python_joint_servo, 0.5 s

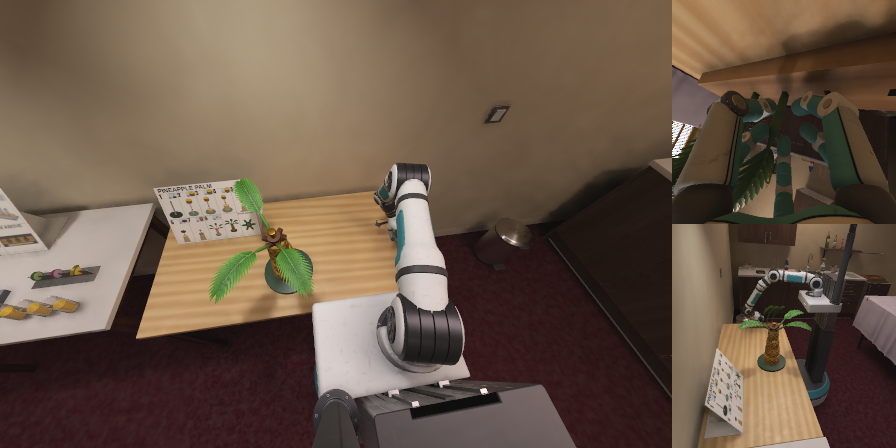R joints 13 79 71 -38 65 95, 507 -244 835, -52 -45 -72, 28 -89 36, 39, tips 0 -28 147, 26 -8 146, 16 22 147, -16 22 147, -25 -8 147. Torso joints 854. Base. Camera 14 176 1788, 55 -8 -83, -14 -99 0
arm.servo_j([0.222, 1.385, 1.231, -0.661, 1.136, 1.657])
arm.gripper.move(0.039)
arm.move_thumb(0.000, -0.028, 0.147)
arm.move_index(0.026, -0.008, 0.146)
arm.move_middle(0.016, 0.022, 0.147)
arm.move_ring(-0.016, 0.022, 0.147)
arm.move_little(-0.025, -0.008, 0.147)
torso.move(0.854)
base.move(0.000, 0.000, 0.000)

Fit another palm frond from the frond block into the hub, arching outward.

arm.servo_j([0.245, 1.391, 1.272, -0.692, 1.090, 1.681])
arm.move_thumb(0.000, -0.028, 0.146)
arm.move_ring(-0.016, 0.023, 0.147)
